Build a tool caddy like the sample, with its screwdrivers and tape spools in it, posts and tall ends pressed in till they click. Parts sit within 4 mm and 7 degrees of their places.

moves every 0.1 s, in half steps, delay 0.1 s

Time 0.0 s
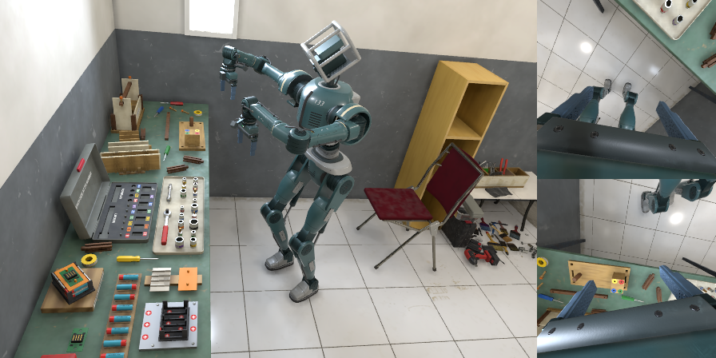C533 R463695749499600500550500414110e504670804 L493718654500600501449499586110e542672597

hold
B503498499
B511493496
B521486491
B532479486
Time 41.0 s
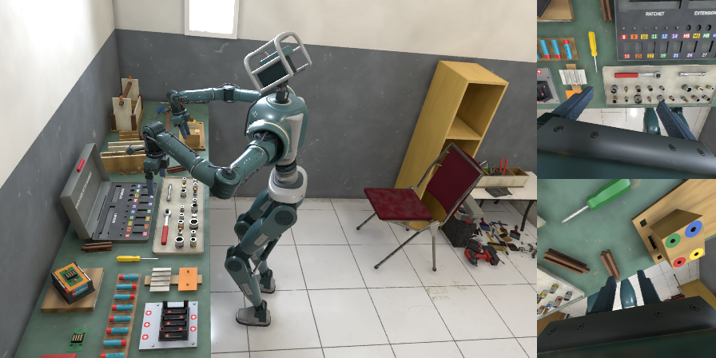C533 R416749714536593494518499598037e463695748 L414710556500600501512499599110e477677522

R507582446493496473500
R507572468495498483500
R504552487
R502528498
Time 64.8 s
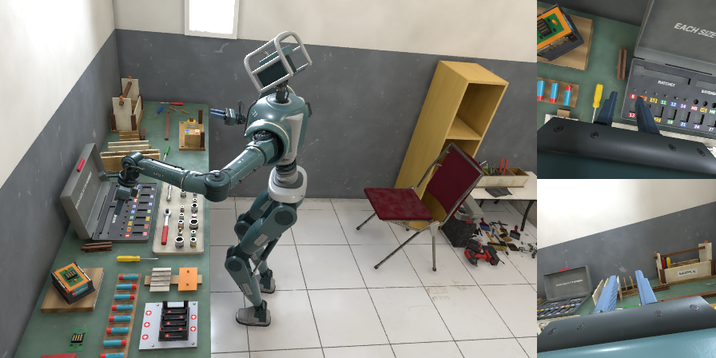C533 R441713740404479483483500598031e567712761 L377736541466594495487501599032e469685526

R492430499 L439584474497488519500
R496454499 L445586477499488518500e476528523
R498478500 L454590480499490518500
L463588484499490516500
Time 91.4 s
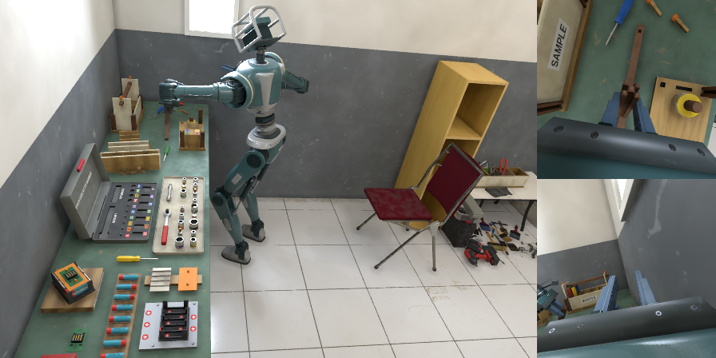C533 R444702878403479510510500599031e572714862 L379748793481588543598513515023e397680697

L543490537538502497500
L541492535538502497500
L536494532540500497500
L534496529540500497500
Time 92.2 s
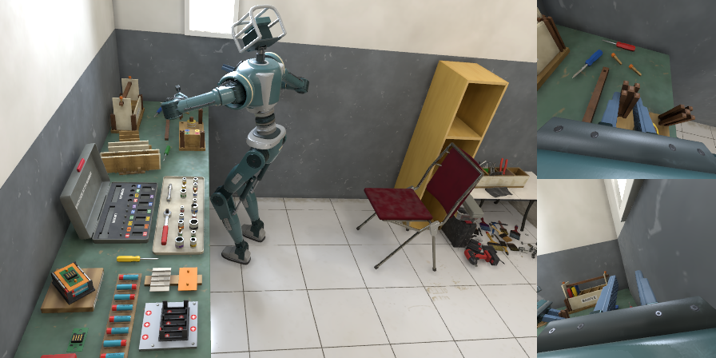C533 R444702878403479510510500599031e572714862 L393746806485555582598500517023e404700687

L500518502
L500508502
hold
hold
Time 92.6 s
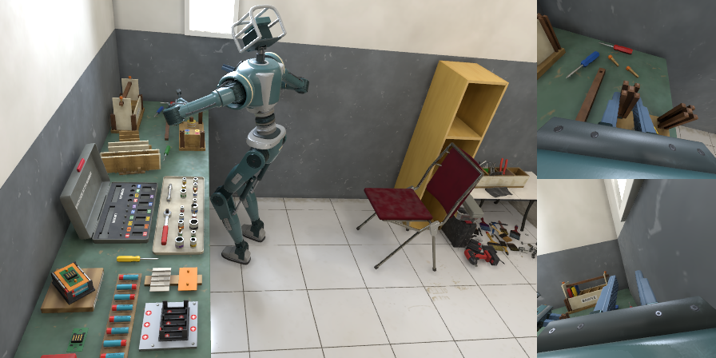C533 R444702878403479510510500599031e572715862 L394750806485552584598500518023e405702687

L500504502500502498500
L501510504
L501512504502502500500
L500512500
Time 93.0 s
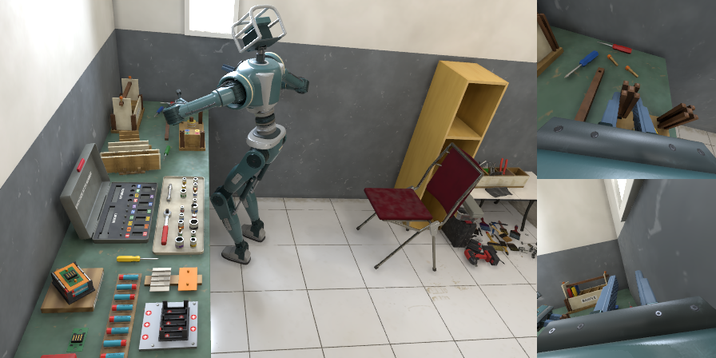C533 R444702878403479510510500599031e572715862 L394751807486552584599499517023e405703688

L500508498500500500500
L500508500
L500510500
L500508500
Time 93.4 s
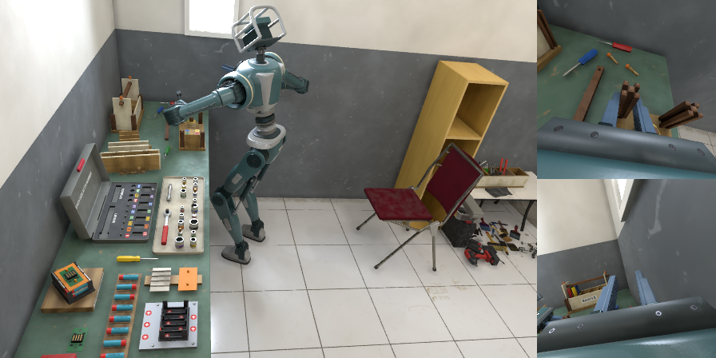C533 R444702878403479510510500599031e572715862 L394753807486552584599499516023e405704688

L500510498
L500514498
hold
L498514500
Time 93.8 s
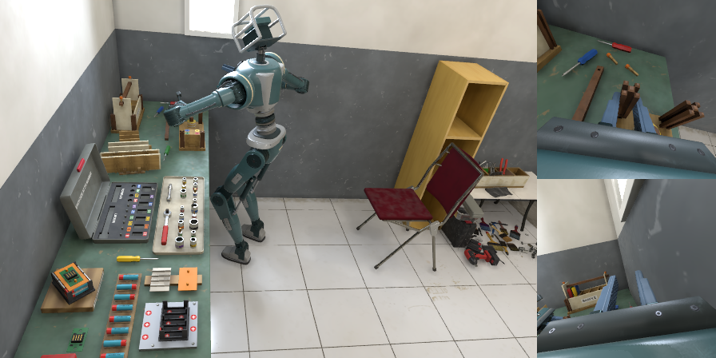C533 R444702878403479510510500599031e572714862 L394753807486551585599499516023e405704688

hold
hold
L500506498
L499500496
L499498496
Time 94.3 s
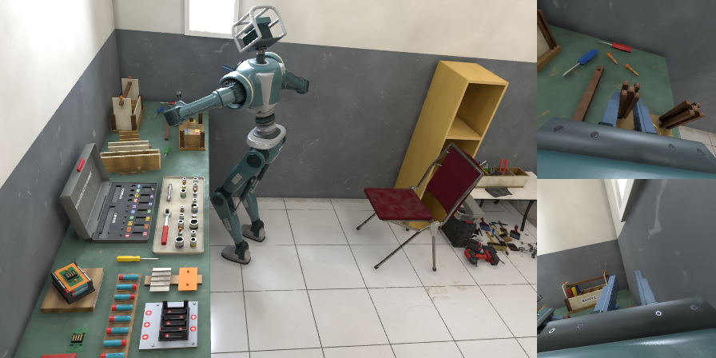C533 R444702878403479510510500599031e572715862 L394753807486551585599499516023e405704688

L500500498
L500502500
L500506502
L500508502
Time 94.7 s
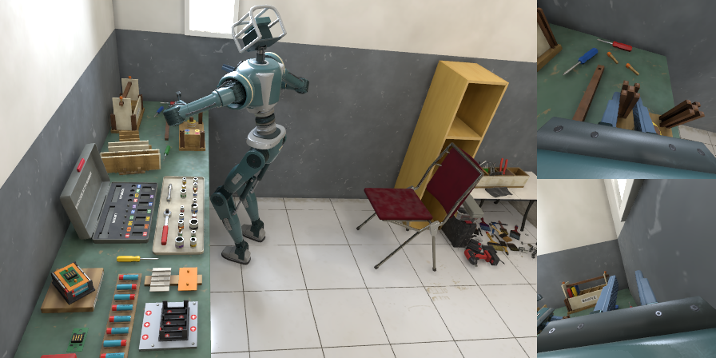C533 R444702878403479510510500599031e572715862 L394753806486552584599499516023e405704688

L500510502
hold
hold
hold
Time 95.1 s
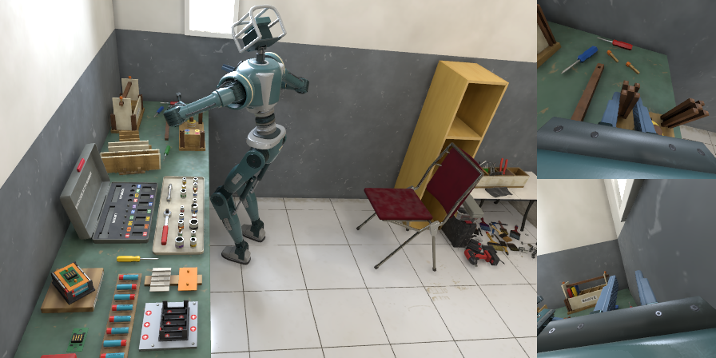C533 R444702878403479510510500599031e572715862 L394755807486552584599499516023e405705688

L500504500
L500510500
L500516500
L500518500
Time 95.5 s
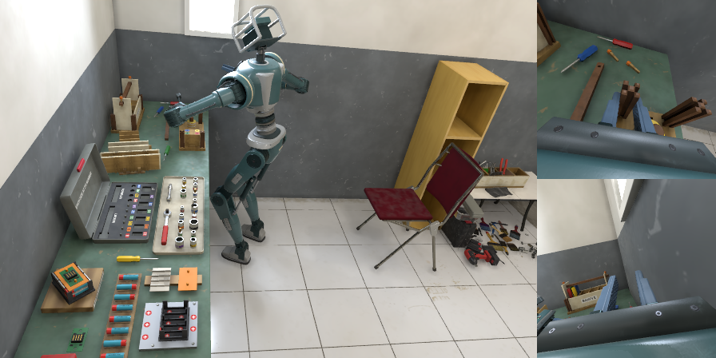C533 R444702878403479510510500599031e572715862 L394756807486552584599499516023e406706688

L500524500
L500530500
L500530500
hold
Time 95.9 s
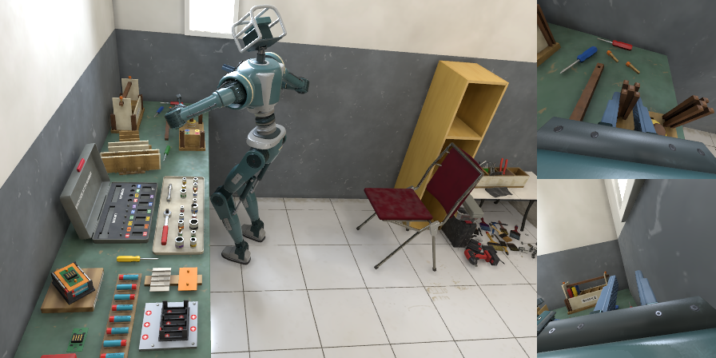C533 R445702878403479510510500599031e572714862 L394756807486549586599500516023e406707688

hold
L500514500
L500504500493500497510
L500502500
hold
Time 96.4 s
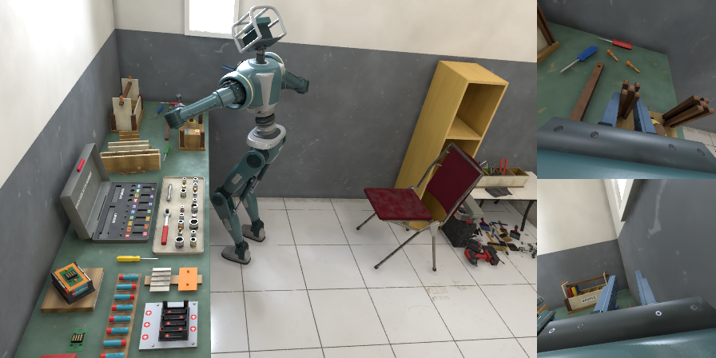C533 R444702878403479510510500599031e572715862 L394757807487551585599499516033e406706688

hold
hold
hold
L503484491
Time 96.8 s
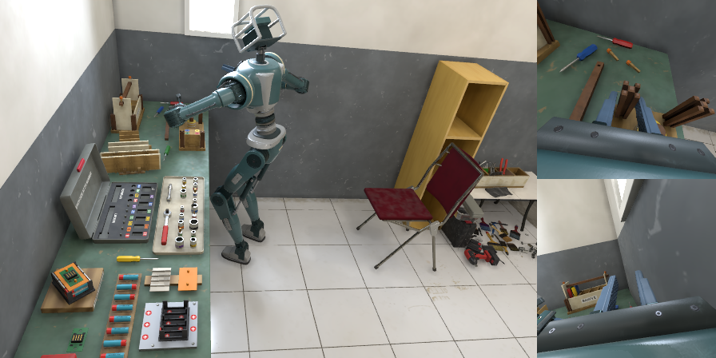C533 R444702878403479510510500599031e572715862 L394756807487552584599499516033e406706688

L503468483
L505450473e497456472
L506442464
L500444455497494496500
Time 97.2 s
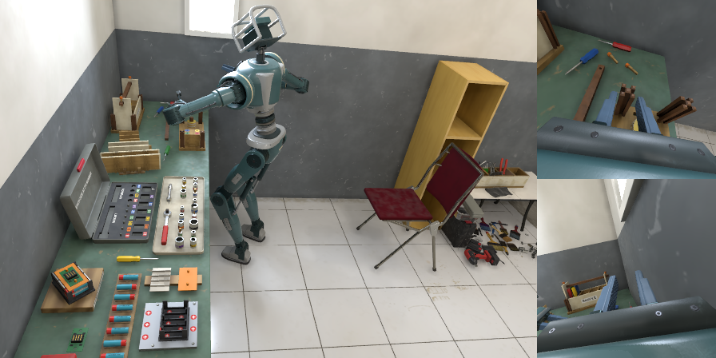C533 R444702878403479510510500599031e572714862 L395747801487552584599499516033e405698683

L493456448494486491491
L486472444491478485500
L481486438489472482500
L477494431489470482500
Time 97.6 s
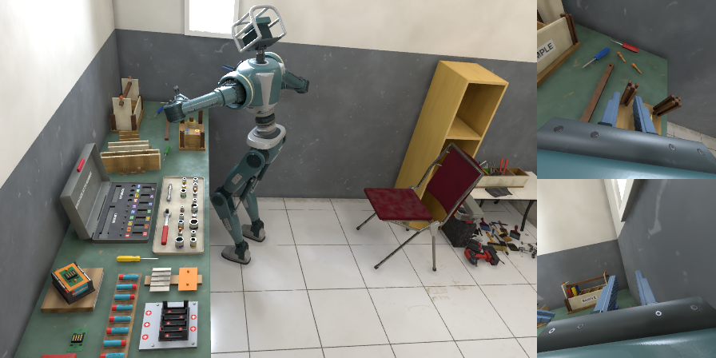C533 R444702878403479510510500599031e572714862 L392741790480558579595491530024e409692673

L474496425489468482500
L473496417488468480500
L472496412488470480500
L469498406486470480500
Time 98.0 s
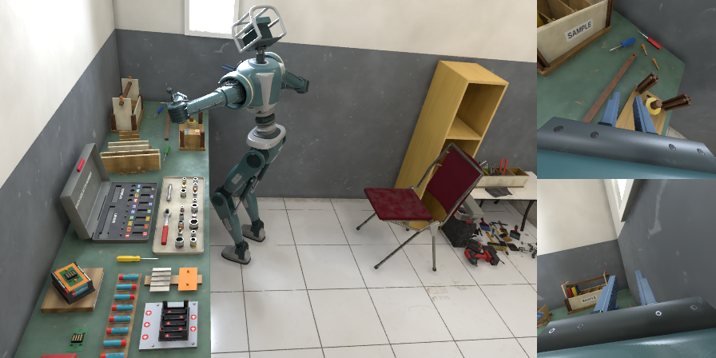C533 R444702878403479510510500599031e572714862 L387740772472568568583482552024e417687663

L468498402487470482500
L465498397489470482500
L464498393489470482500
L464500391488470480500
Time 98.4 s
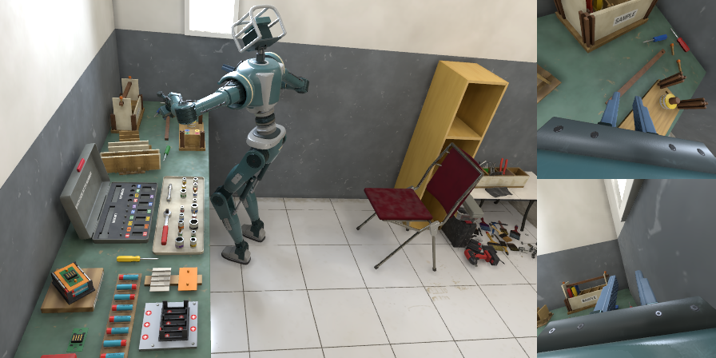C533 R444702878403479510510500599031e572714862 L380739751469577555567477570024e427682653

L466502390488470480500
L466502390487470482500
L466502390487470482500
L466502390489470482500
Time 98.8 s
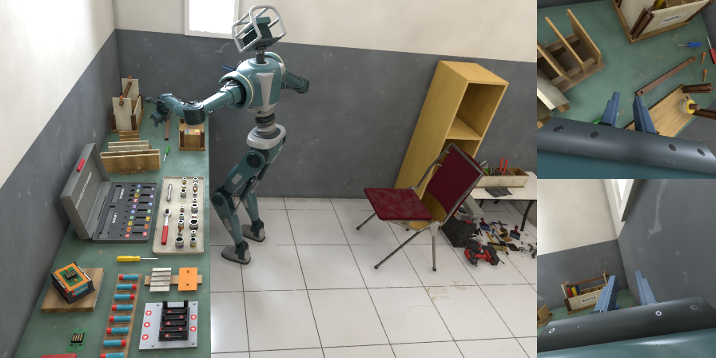C533 R444702878403479510510500599031e572714862 L373740728470586541547476585024e436679647

L466502390489470482500
L468504390486470480500
L469504394486470480500
L469506398487468482500
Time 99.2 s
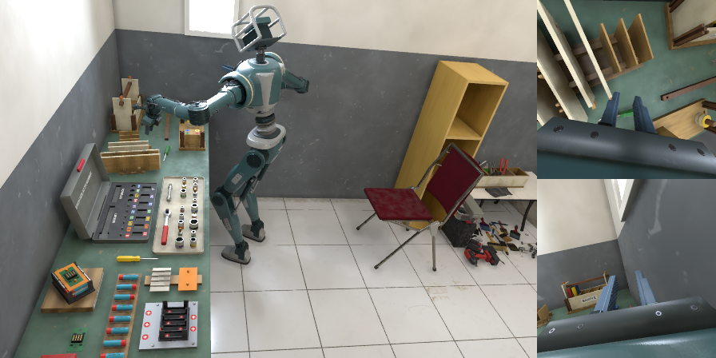C533 R444702878403479510510500599031e572714862 L366740705475593527524479595024e440678646

L470506402487468482500
L473506407486470480500
L476506413488470480500
L480508420489468482500
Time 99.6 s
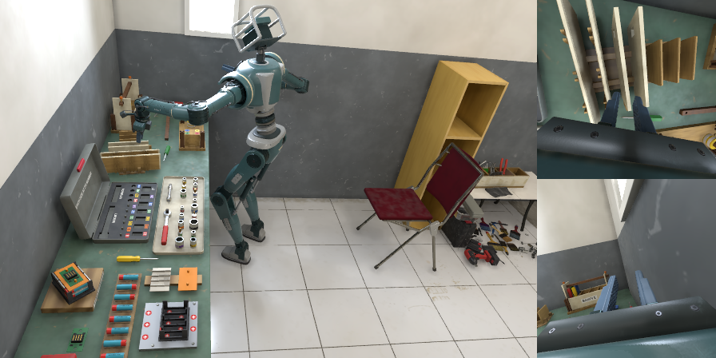C533 R444702878403479510510500599031e572714862 L360741685484598515500485599024e437678647

L481510428487468482500
L484510436487470482500
Re502500500 L486510446487472482500e467502520
L488512457489478486500
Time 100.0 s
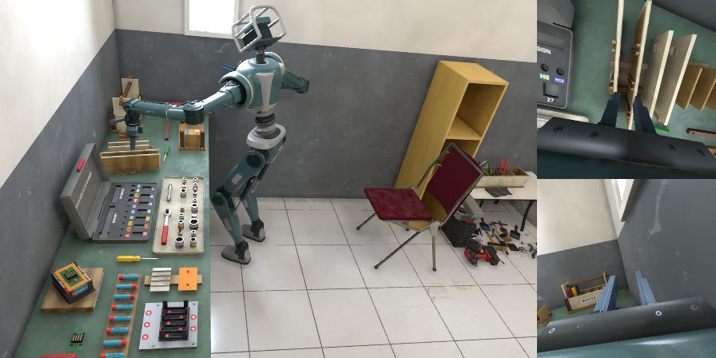C533 R444702878403479510510500599031e572714862 L357744672496600504477495597024e432679650

L491510473494486491500
L499510486497492496500
hold
hold
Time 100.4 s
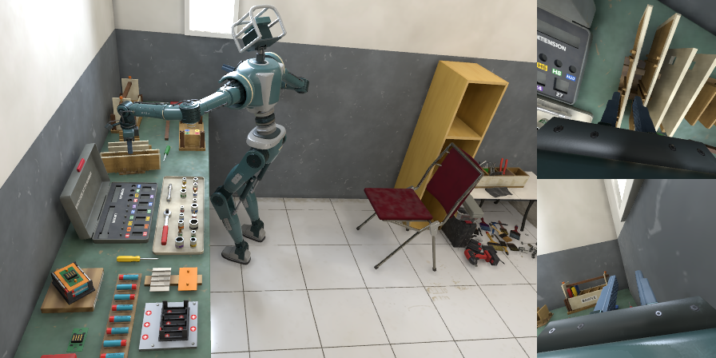C533 R444702878403479510510500599031e572714862 L356745668500600501469499595024e429680651

hold
L500514498
L500528498
L500540498
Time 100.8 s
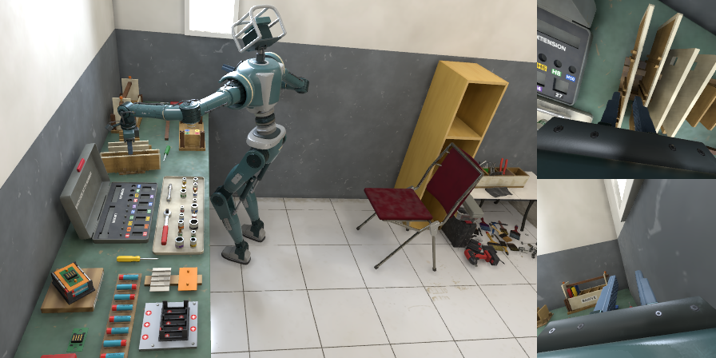C533 R444702878403479510510500599031e572714862 L356748668499600501470499595024e429680652

L500544500
L500542500
L500534500
L500520500
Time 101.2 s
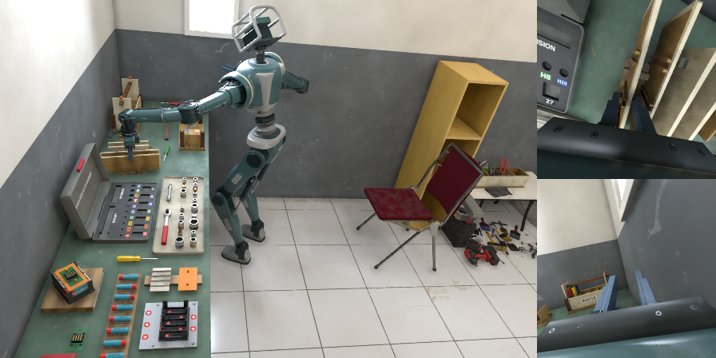C533 R444702878403479510510500599031e572714862 L356756668499600501469499595024e428682653

hold
hold
L500498500500500500476
hold
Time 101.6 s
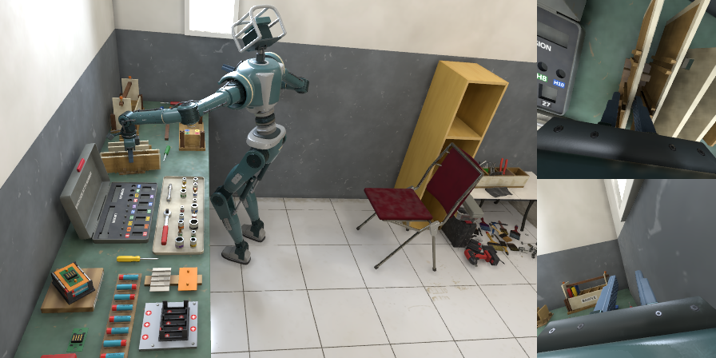C533 R444702878403479510510500599031e572714862 L356757668499600501469499595020e427682653

hold
hold
L500500500
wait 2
L500484500
L500464500
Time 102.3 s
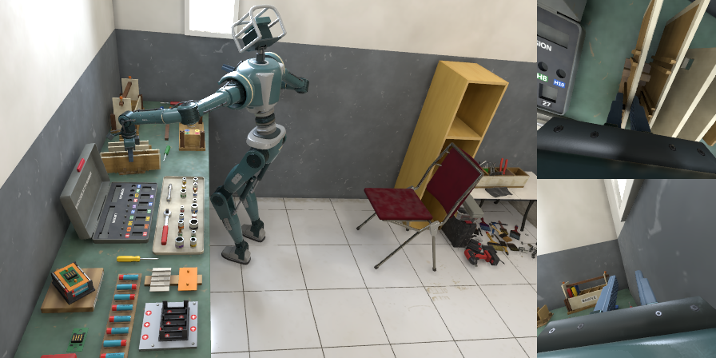C533 R444702878403479510510500599031e572714862 L356757668499600501469499595014e428682653

L500442500
L500426502
L503414506500504500500
L508406511500510500500
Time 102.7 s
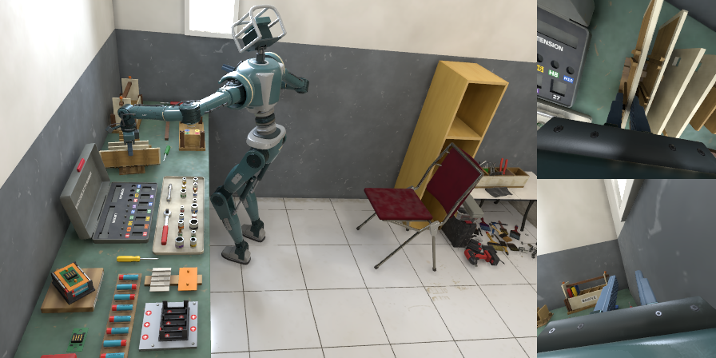C533 R444702878403479510510500599031e572714862 L356744668499600501470499595014e430679651

L517406525500518500500
L525412540500528498500
L534422555500534498500
L540432562500538500500
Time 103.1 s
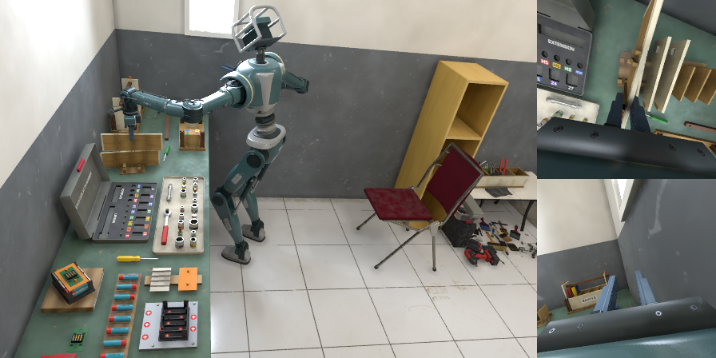C533 R444702878403479510510500599031e572714862 L360725674500600501485499599014e432677650

L547442571500538500500
L551448578500538500500
L554456584500536498500
L556462587500536498500
